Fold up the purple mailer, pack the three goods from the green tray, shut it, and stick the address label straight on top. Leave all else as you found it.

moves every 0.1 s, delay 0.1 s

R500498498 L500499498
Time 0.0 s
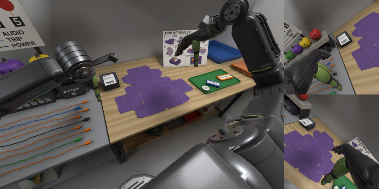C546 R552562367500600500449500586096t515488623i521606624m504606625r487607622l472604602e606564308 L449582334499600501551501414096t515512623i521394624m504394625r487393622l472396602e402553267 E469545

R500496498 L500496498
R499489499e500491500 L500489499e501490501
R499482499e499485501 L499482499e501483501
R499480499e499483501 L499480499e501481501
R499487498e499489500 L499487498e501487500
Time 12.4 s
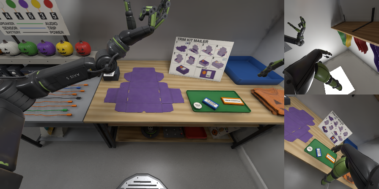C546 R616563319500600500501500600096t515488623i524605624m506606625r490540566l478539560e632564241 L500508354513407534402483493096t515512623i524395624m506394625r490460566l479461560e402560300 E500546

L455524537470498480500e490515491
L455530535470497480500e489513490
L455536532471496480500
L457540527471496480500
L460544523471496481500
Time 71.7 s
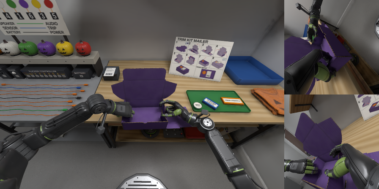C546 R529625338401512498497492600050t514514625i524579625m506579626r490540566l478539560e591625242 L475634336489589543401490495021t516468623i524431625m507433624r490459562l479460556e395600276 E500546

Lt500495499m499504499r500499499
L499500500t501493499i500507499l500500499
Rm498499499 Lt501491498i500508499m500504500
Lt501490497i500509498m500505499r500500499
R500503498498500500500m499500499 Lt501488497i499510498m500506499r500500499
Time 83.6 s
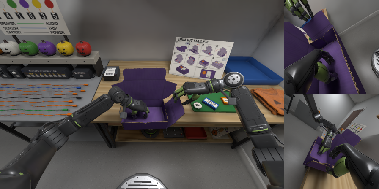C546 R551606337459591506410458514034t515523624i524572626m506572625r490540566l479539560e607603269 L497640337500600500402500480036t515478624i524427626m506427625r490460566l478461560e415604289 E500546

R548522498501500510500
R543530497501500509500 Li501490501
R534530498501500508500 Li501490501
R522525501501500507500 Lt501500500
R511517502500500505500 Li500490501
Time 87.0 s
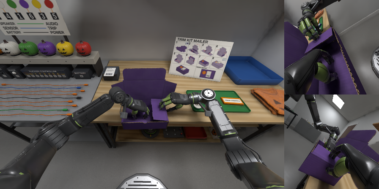C546 R532625339439579501421439502035t514522624i524572625m506572625r490540566l479539560e590615271 L497640337499600500402499480035t515478624i523427625m506428625r490460566l479461560e415604289 E500546

R494509500499500478500t501501500i500499500 Li500502500r500500497l501500497
R494510500500500480500 Lt500496499i500501500r500500497l501500497
R495510501500500484500m500499500 Lt500498499
R497510501500500489500 Lt500499500i500500501m500500501r500499498l500499499
R499507500500500494500m500498500 Lt500501500i500499501
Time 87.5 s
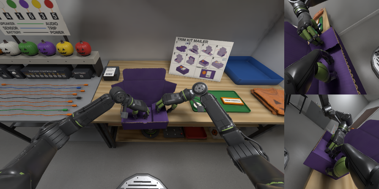C546 R530630339471596500404471502037t515521625i524572625m506573626r490540566l479539560e592610276 L498641337499600500402499480030t515475624i523429624m506430624r490460561l479461555e415604290 E500546

Rt500502499 Lr500499500l500499501
R500501500 Lr500500501
Rt500503499 Lr500500502l500500502
Rt501506499i500498500m500496499 Lt500501501m500499501
R500501499503500498500t501508499i500497499r500500498l500500499 Lr500500502
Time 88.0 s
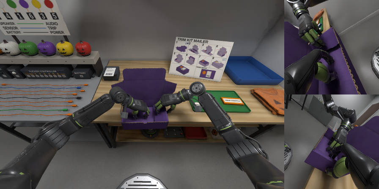C546 R530632339476597500403476502036t515521624i524572625m506573626r490540566l479539560e592610277 L498641337500600500402500480030t515475624i523430624m506430624r490459562l479460556e415604289 E500546

R500502498507501495500t500507499l500500498 Ll500501501
R501504497513501490500i500497499m500496499r500500497
R501505495517501487500r500501498l500500498 Lt500502500r500500501
R502506494519501485500i500497500 Lm500499501l501500501
R502506495519501485500t501503500i499496500m500497499
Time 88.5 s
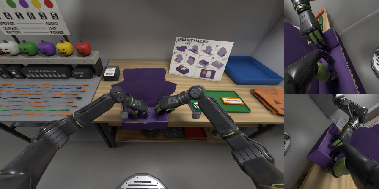C546 R531633338492597521400492500029t515526623i524570624m506569625r490540563l478539557e595610273 L498641337499600500402499480030t515475624i523429624m506430624r490460564l478461557e415604290 E500546

R502505496517500487500t501503500i500497500
R502504497513500490500t501503500i500497500m500498500 Lt500502501
R503502499507501493500t500503500i500497500m500498500r500500499 Lr500500501
Rt500503500i500496500m500497500l501501499
R502502501500500498500
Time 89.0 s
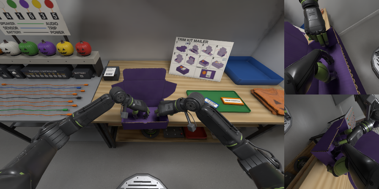C546 R533635338509590542400510501024t516530623i524570625m507568625r490541563l478539557e599611268 L498641337499600500402499480030t515475624i523429625m506429624r490460564l479461558e415604290 E500546

hold
hold
R500500501500500500500t500503499i499495499 L500500501500500500500
Rt500504499i499494499m500496499r500500499
Rt500508498i499492499m499494499l500500499 Lt500502500
Rt501510498
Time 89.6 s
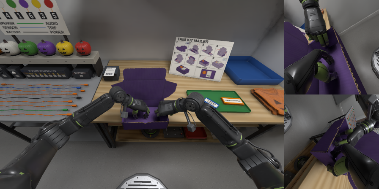C546 R533634337510590543401511501021t516531623i523568625m507566625r490541562l479540556e599611267 L498640337500600500402500480033t515476624i523428625m506429625r490460565l479461558e416603289 E500546

Rt501511497i500492499m500494499
Rt501512496i500492498m500494498r500501499 L498502498500500501500
R502501500t501513496i499491498m500493498l500500499 L496508495499500502500
R504501500500500499500t501515495m500493497r500501499 L494513494499500503500
Ri499490498m500492497 L494514494499500504500
R503502500500500498500t501515495i499489497m500491496r500500499
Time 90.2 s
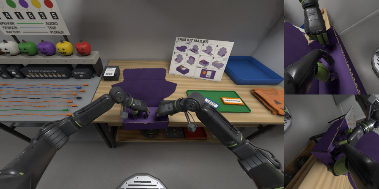C546 R533634337510590543401511501019t516532623i524567626m506565625r490542560l478540555e599611267 L498640337500600501402500480034t515477624i523427625m506429625r490460565l479461558e415604289 E500546

Rt501516495m499490496l500501499 Lt500499500i501502500m500502500r500500499
Rt501517494i499488496r499500499 Lt500497500i501503500r500500498l500500499
Rt501518493m499489495r499500499 Lr500500497l500500498
Rt502519492i499487496r500500499
Lr500499498l500499498
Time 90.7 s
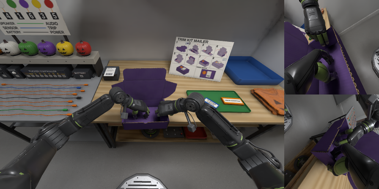C546 R533635338511589544401512501018t515533623i524567625m506565625r490542559l478541553e599611268 L498640337499600501402499480033t515476624i523426625m506428625r490460563l479461557e415604289 E500546

Rt502521492i498486496m500488495r500501499l501500499 Lr500499498
R503501500 Lt500499499
Rt502523491i498485496m500487495r500501498
Lt501500500i501503500r500500501
Rt502525490i498484495m499485494l500501499 Lt500499500i501503500l500500501
Lt500497500i500504500m500501500r499500500l501500500
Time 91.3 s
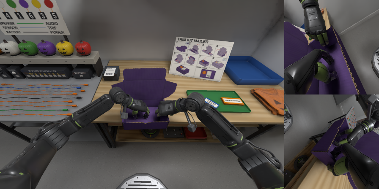C546 R533634338511589544401511501018t516533623i523567625m506566625r490543557l479541552e599611268 L498641337500600501402500480032t515475623i523426625m506430625r490459561l479460555e415604289 E500546

Lr499500498l500500499
Ll500500498
hold
R502500500500501501500 Lt501499500
R502500500500501503500 Lt501500500l501500500
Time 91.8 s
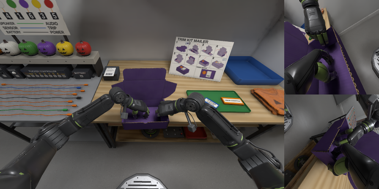C546 R533635338511589544401512501015t515535623i523565625m505564625r490543557l478542552e599611268 L498641337499600501402499480031t515474624i522426624m506430624r490459560l478460554e415604289 E500546

R502499500499500505500t503525489i499484496m500485494r500500499l500500499 Li501503500m500499500r500500501l501500501
R501497500499500507500 Lt501501501i501503501r500500502
R501496500500500508500 Lm500499501l500501502
R500495500501500509500t503523490i498489496m500488495
R500495499501500509500
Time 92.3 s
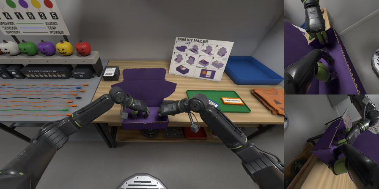C546 R534635337502590543400501502004t515539622i523558624m506559624r490543556l478542551e601611264 L497640337499600501402499480032t515475624i523427625m506430624r490459561l479460555e415604289 E500546

R500494499500500508500t503524489i498488496m499486494 Lr500500501
R500494500500500506500 Li501501500m500499500l501500501
R499494500501501504500t503524489i498486495m498484492 Lt500501499r500500501
R499494500501501502500 Lt500502500r500500501
Lr500500501l500500501
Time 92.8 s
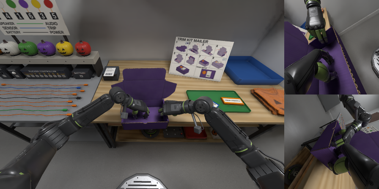C546 R534634337491590543401489502004t515540622i523558625m506559625r490543556l478542551e603612260 L497640337499600501402499480032t515475624i523427625m506430625r490459563l479461557e415604289 E500546

Rt503526488m499484492 Lt500501500
R499495500 Lt500499500i501503501m500500501
R499496500t502523490i498488496m500485493 Lr500500499l500500499
R499499500t502519492i498491497m501487494 Lt500498500r500500498l501499498
R499503500t501516493i499492497m500488494 Lt500499500
R499509499t501515494i499493497m499489494 Li501502500
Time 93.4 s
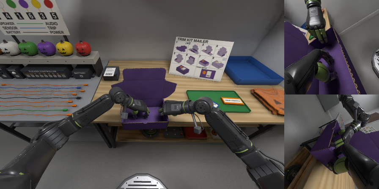C546 R534634338490589544401488502004t516539623i523557625m507559625r490543556l478542551e603612260 L498640337499600501402500480031t515475624i523427625m506430625r490459562l479460556e415604289 E500546

R499515499t500513495i499494498m499490495 Lt500501500m500499500
R500517499t501512496i499495498m499491496 Li501501500r500500501l500501501
R500518499t502512496i499496499m499492497 Lt500502500
Ri499495498m499493498 Lr500500502
Ll500500501
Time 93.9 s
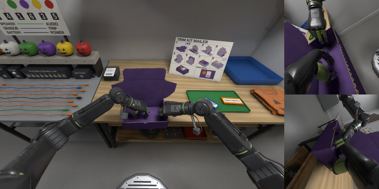C546 R534635339489588546401487502005t514538623i524556625m506558624r490543556l478542551e603613259 L497641337499600501402499479031t514474624i523427624m506429624r490459563l479461557e415604290 E500546

Rt503512496 Lt501500500i501503500m500501500
Lt501498500r500500498l500499499
Lt501497500i500504501m500502500r500500497l501499498
R500515499t503517494i498493497m500491496 L496508496
R501513499t503518493i498492497 L496499496t501498500m500501500r500499497l500499498
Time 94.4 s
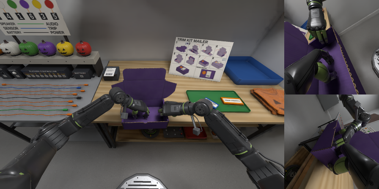C546 R534635339489588546401487502004t514538623i524556624m506558625r490543556l478542551e603613259 L497641337499600501402499479030t515473624i523427625m506431624r490459561l479460556e415604290 E500546

R501509499 L496485498t500506501i501502501m500497501r500499504l500500502
R501505499 L498467500i501501500r500499504
R500504500 L500467501i501499500
L500484500r500500502l500500502
Li500499500r500501501
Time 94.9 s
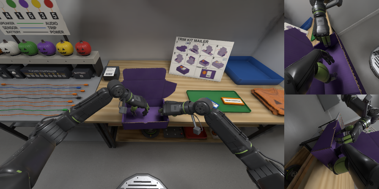C546 R534635338490589545401488502004t514538623i523556625m507558625r490543556l478542551e603612259 L496631336496600500402496480034t515478624i524429625m506428625r490458564l479460557e414600292 E500546

Ll500501501
R499499499500500500500 Lr500501501
hold
Ll501500501
hold
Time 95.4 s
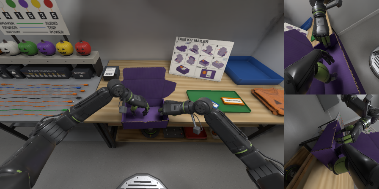C547 R534635338490589545401488502004t514538623i523556625m507558625r490543556l478542551e603612259 L497630335496600499402496480035t515478624i524428626m506428625r490460566l478461559e414599292 E500546

R500500498
L499497499
L499482500
R500500499499500500500 L497465500500500499500
R500499506 L488460501501498497500
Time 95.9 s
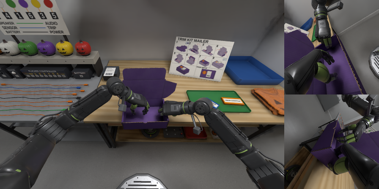C547 R534635338490589545401488502004t514538623i523557625m507558625r490543556l478542551e603612259 L496625335496600499402496480035t515478624i524428626m506428625r490460566l479461560e414598292 E500546

R500499514499501499500 L475466503501497496500
R499499521500502499500 L459475506501496494500
R498499524500503500500 L448483508502494492500
R498499525500503500500 L445487508502494492500
R499499525500503500500 L450488507502494493500
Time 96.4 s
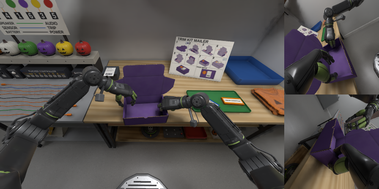C547 R534635348491589544401488505004t513538623i523556624m507558625r490543556l478542551e599612265 L478611338507600503404507473035t515478624i524428626m506428625r490460566l479461560e401593288 E500546

R500499525501503500500 L465491504501496495500
R500499524501503500500 L480495502501498497500
R501499519 L492498501500499499500
R500499513500501500500t504518493m499490495
R500499506500501500500
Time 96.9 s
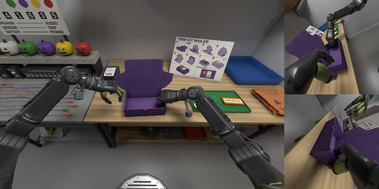C547 R534635360493589545401488509004t513538623i523556624m507558625r490543556l478542551e594610274 L465608341514599505406514468035t515478624i524428626m506428625r490460566l479461560e391591279 E500546

R500499501
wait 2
L500499499
hold
L499499498
R500499498
hold
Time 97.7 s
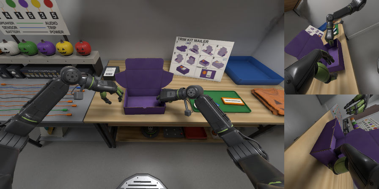C547 R534635361493589545401488510004t513538623i523556624m507558625r490543556l478542551e593610275 L464608340513599505406514468035t515478624i524428626m506428625r490460566l479461560e391591279 E500546

hold
hold
R500498499t502510497i499496499m499494498 L494492499501496499500
R500497499t500501500i500499500m500499500 L487484500503491497500
R500496499t500498500i500502500m500502500 L479475501505484495500
R500496499t500496500i500504500m500504500 L472467501506479494500
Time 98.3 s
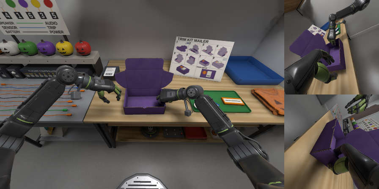C547 R534635361493589545401488510005t513537623i523556625m507558625r490543556l478542551e593610275 L462606340514599506408516464035t515478624i524428626m506428625r490460566l479461560e388590276 E500546

R501495499t501491500i500510500m500510500r500499502l500499501 L468461501507476493500
R501493499t501485500i500514500m500513499r500499504l500498504 L467460502508475492500
R501485499t501489501m500510500l501498506 L467461503508475492500
R501476499i501506500r500499506l500500504 L468461503507475492500
R502470498497501500500l500500502 L470463502506477493500
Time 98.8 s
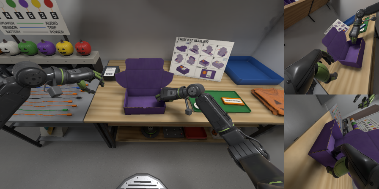C547 R534631361493589545401488510032t514523624i523570625m507571625r490542559l478540554e594609276 L445585343521594528436535431035t515478624i524428626m506428625r490460566l479461560e376581261 E500546

R506469496494502499500r499500503l500500502 L474468502506480494500
R512472493488504499500t501500500r500500502 L483477501505486496500
R517478489481505499500i500501501r500500502 L491487500502491498500
R520483487477506498500l500500502 L497494500501496499500
R521486486477507498500
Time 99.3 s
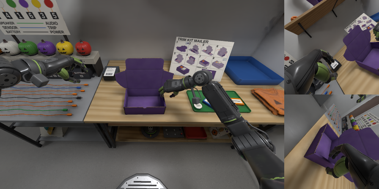C546 R539617357496596529402491516035t515522624i524572625m507573625r490541564l478540558e596601282 L433571345519588543465547419035t515478624i524428626m506428625r490460566l479461560e371574253 E500546

R517489488482506498500r500499501
R512492492488504499500l501499501
R506496495493502499500
hold
L500499499
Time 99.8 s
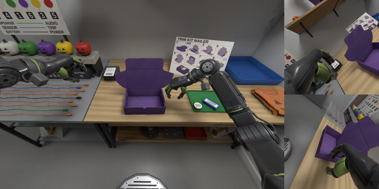C547 R546612351500600500404500526036t515522624i524573626m507573625r490540566l479539560e597595286 L433570345519588543465547419035t515478624i524428626m506428625r490460566l479461560e370574253 E500546

hold
R501499500t500494500i500505500m499505500
R503499502500505500500t500485500i500514500m499514500
R506500504500512500500
R510500508501521500500m500509500
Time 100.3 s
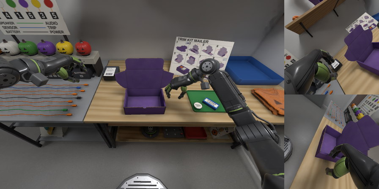C547 R547612352500600500404501529046t515516625i524578626m506578625r490540566l479539560e597595286 L433570345519588543465547419035t515478624i524428626m506428625r490460566l479461560e370574253 E500546

R514499511501528501500
R519499512501533501500
R522500510500534500500
R524500508500534500500
R526499506501534500500
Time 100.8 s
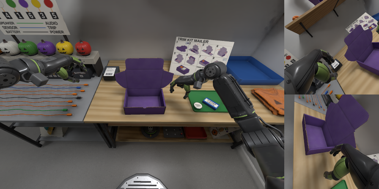C547 R553613357500600500427500568065t515507624i524586626m506587625r490540566l479539560e602597281 L433570345519588543465547419035t515478624i524428626m506428625r490460566l479461560e370574253 E500546

R529500503501534500500
R532499500500535500500
R533500495500534500500
R533500492500534500500
R533500488500534500500
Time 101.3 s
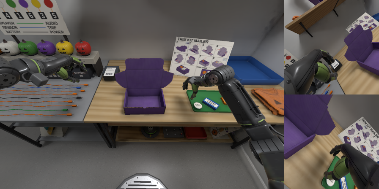C547 R570613359500600500488500599065t515507624i524586626m506587625r490540566l479539560e606598275 L433570345519588543465547419035t515478624i524428626m506428625r490460566l479461560e370574253 E500546

R534499485500534500500
R533500482500534500500
R530500480500532500500
R523500483499524499500
R516499488499516499500
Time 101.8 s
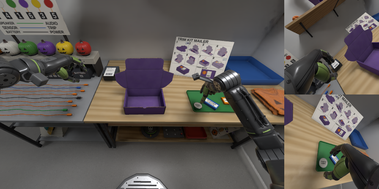C546 R588614351499600501549500587065t515507624i524586626m506587625r490540566l479539560e609600269 L433570345519588543465547419035t515478624i524428626m506428625r490460566l479461560e370574253 E500546

R508500493499508500500
R502500497500503500500
hold
hold
R500506503
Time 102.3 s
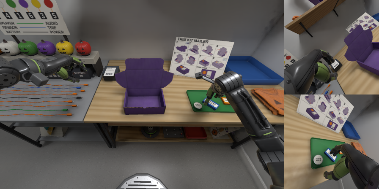C546 R592614348500600501562500579065t515507624i524586626m506587625r490540566l479539560e609601268 L433570345519588543465547419035t515478624i524428626m506428625r490460566l479461560e370574253 E500546

R500515508
R499526514
R498533518500501500500
R499534515
R499532511
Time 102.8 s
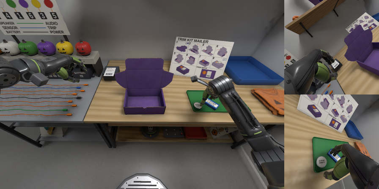C546 R592622352500600500562500579065t515507624i524586626m506587625r490540566l479539560e606604269 L433570345519588543465547419035t515478624i524428626m506428625r490460566l479461560e370574253 E500546

R500528505
R500522501
R500515499
R500510499
R500504499
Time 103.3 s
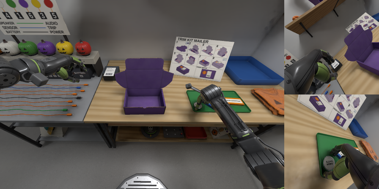C546 R591638357500600500563500578065t515507624i524586626m506587625r490540566l479539560e603608267 L433570345519588543465547419035t515478624i524428626m506428625r490460566l479461560e370574253 E500546

R500501499
hold
hold
Rt500505500i500497500m500495500
hold
Rt500505500i500497500m500495500
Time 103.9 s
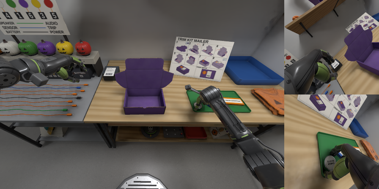C547 R591640357500600500563500578060t515509624i524585626m506585625r490540566l479539560e602608267 L433570345519588543465547419035t515478624i524428626m506428625r490460566l479461560e370574253 E500546

Rt500504500i500496500m500495500
Rt500504500m500495500
Rt500504500i500496500m500495500
Rt500499500i500495500m500499500
Ri500494500
Ri500494500
